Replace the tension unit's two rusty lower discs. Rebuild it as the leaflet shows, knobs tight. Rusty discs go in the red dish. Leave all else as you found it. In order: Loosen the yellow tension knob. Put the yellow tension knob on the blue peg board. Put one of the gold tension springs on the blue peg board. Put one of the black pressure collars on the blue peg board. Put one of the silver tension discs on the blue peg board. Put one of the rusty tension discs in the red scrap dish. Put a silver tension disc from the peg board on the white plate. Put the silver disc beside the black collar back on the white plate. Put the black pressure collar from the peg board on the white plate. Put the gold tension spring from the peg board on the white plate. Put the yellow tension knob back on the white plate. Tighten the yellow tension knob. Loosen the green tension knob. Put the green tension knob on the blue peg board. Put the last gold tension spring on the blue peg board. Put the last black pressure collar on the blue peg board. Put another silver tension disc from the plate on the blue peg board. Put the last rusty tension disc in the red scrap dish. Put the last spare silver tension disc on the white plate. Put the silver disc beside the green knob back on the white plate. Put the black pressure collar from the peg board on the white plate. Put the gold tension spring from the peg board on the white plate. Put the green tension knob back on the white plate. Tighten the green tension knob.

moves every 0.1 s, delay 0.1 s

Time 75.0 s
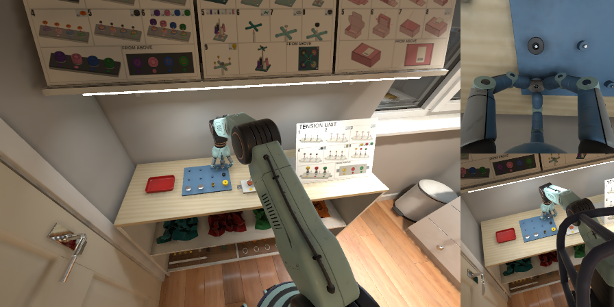C541 R490660406504600496408505538022t500479632i515509632m485509632e515561334 E475542

hold
Rt500502499i498499499m501499500
Rt500500501i500499500m501500500
Rt500498500i502501500m498501500
Rt500495500i504502500m496502500
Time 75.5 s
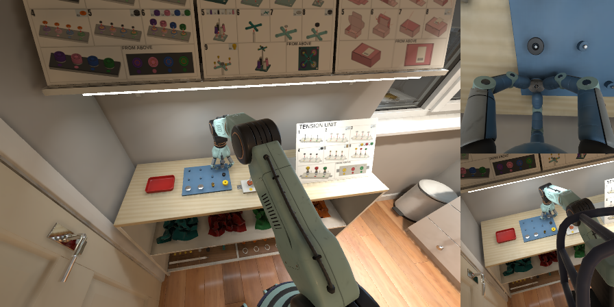C541 R490660406504600496408505538022t500479633i515509633m484509632e515561334 E475542

Rt500493500i507504500m493504500
Rt500496500
hold
hold
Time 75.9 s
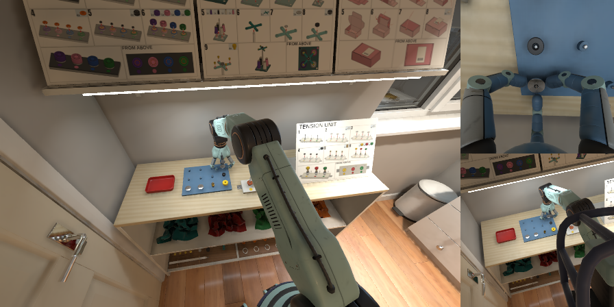C541 R490660406504600496408505538035t500473633i521512633m479512632e515561334 E475542

hold
hold
R500497500
R500491500
R501482500
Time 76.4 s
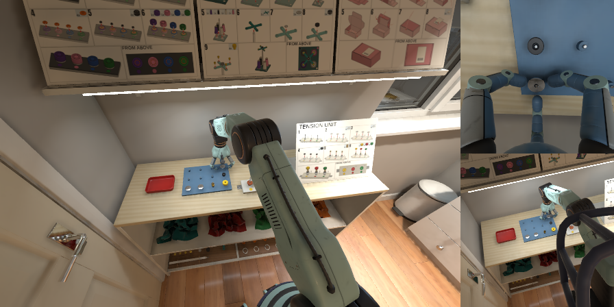C541 R490658406504600496408505538037t500473633i523513633m477513632e515560334 E475542

R503474498
R507468494
R512466489501500501500
R520472483
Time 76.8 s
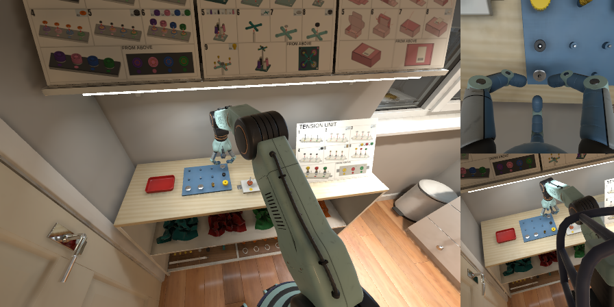C541 R492647404503600497408504538037t500473633i523513633m477513632e516554331 E475542

R529478476
R535487470500500501500
R539494466
R540498465500500500500
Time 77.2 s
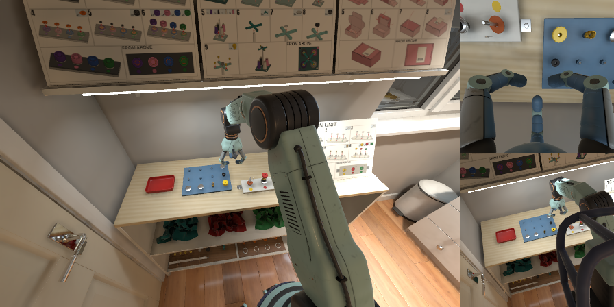C541 R505639393501600499408502538037t500473633i523513633m477513632e523538321 E475542

R539499467500500500500
R534503471500500500500
R528509477500500500500
R519517484
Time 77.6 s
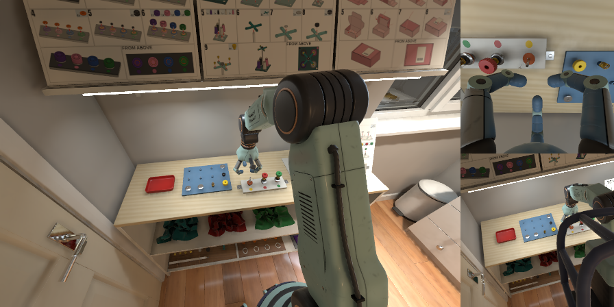C541 R520640379501600500408501538037t500473633i523513633m477513632e531527311 E475542

R509526492500500500500
R503531497
R501531500
R500524500
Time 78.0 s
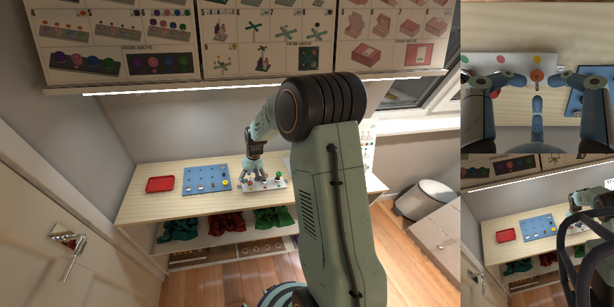C541 R524651376500600499408500538037t500473633i523513633m477513632e533528313 E475542

R500517500
R500509500
R500504500
hold
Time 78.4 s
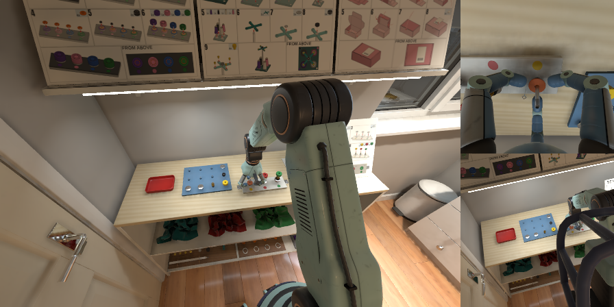C541 R524658376500600500408501538037t500473633i523513633m477513632e532532317 E475542

hold
Rt500506500i496497500m504498500
hold
Rt500505500i496497500m504498500
Rt500503500i495498500m504497500
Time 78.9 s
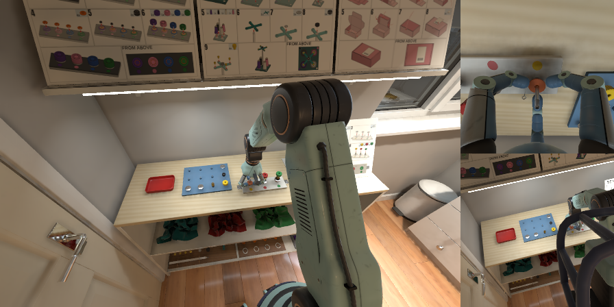C541 R524658376500600500408500538029t500478633i520511633m480512632e532532317 E475542

Rt500503500i495498500m504497500
Rt500503500i495498500m504497500
Rt500498500i500500499m504498500
Rt500500499i497498498m502499499
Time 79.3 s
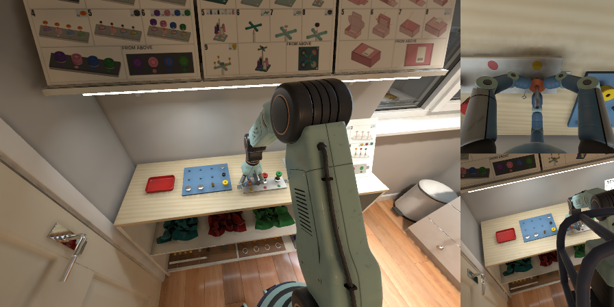C541 R524658376500600500408500538022t500480633i516510633m484509633e532531317 E475542

Rt500503498i495497497m504498497
Rt500503498
R500498500i495497497
R500493500
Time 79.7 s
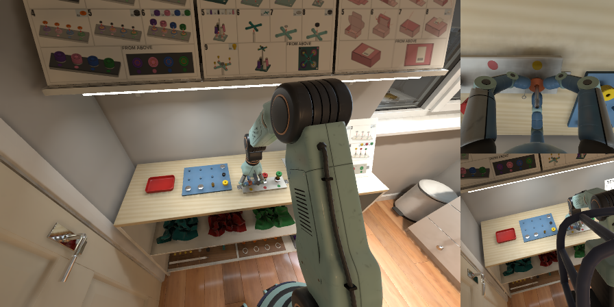C541 R524657376500600500408500538022t500480632i516510633m484509632e532531317 E475542

R500487500
R500483500
R500480500
R500480500
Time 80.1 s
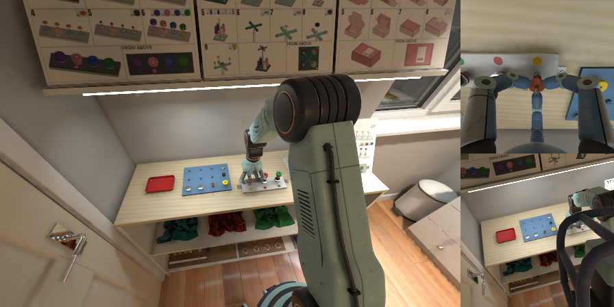C541 R524651376500600500408500538022t500480632i516510633m484509632e533528313 E475542

R499479500
R498479499
R492480500501500501500
R481485500502500501500
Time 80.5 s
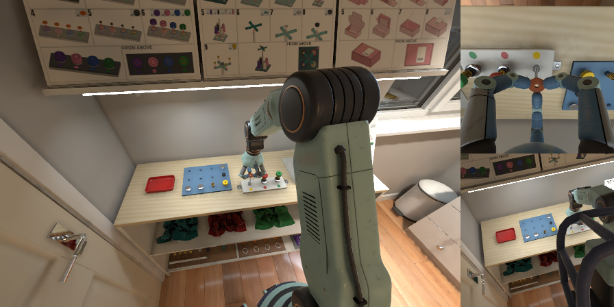C541 R523643376500600500408500538022t500480632i516510633m484509632e533525310 E475542

R468490500502500500500
R457496500503500500500
R450500501503500501500
R447501501503500501500
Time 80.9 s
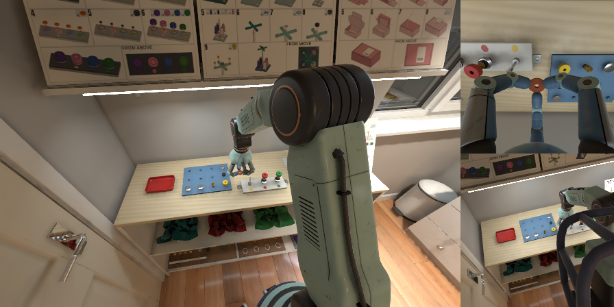C541 R508639376500600504408498538022t500480632i516510633m484509632e529524307 E475542

R446500501504500501500
R446500500504500501500
R446500500504500502500
R445499501504500502500
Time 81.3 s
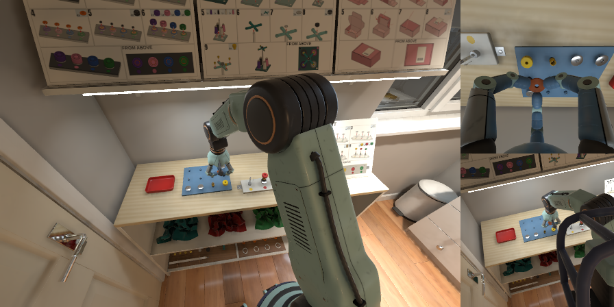C541 R485639377499600510408496538022t500480632i516510633m484509632e520527307 E475542

R446499501503500501500
R446500500503500501500
R447501500504500501500
R446500501504500501500
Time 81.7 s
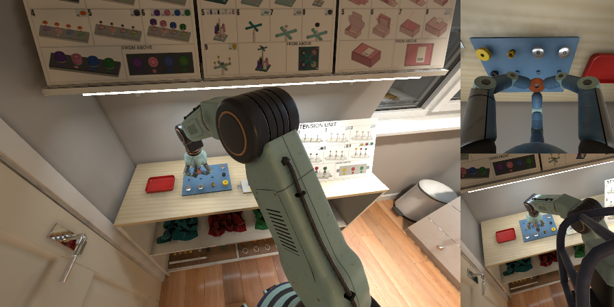C541 R461639378499599514408493538022t500480632i516510633m484509632e509533308 E475542

R446500501504500502500
R446500500504500502500
R446500500504500501500
R447500501504500501500
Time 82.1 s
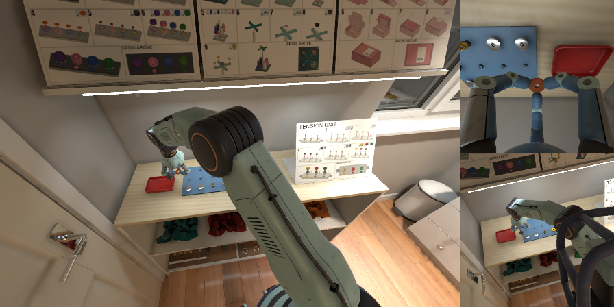C541 R438639379498598520408490538022t500480632i516510633m484509632e497541309 E475542

R450504501504499501500
R455510501504499501500
R467518500503500501500
R480524500503500501500
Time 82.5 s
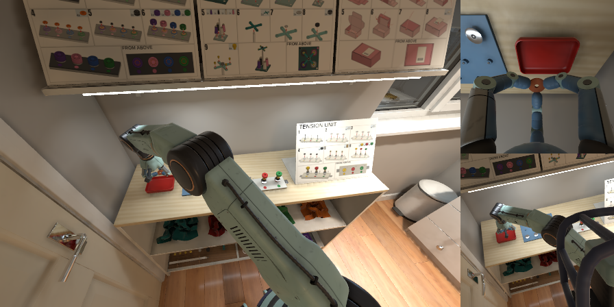C541 R417642380497597525408488537022t500480632i516510633m484509632e484555310 E475542

R491522501
R497515500i495496496m504499498
R499509500501500501500
hold
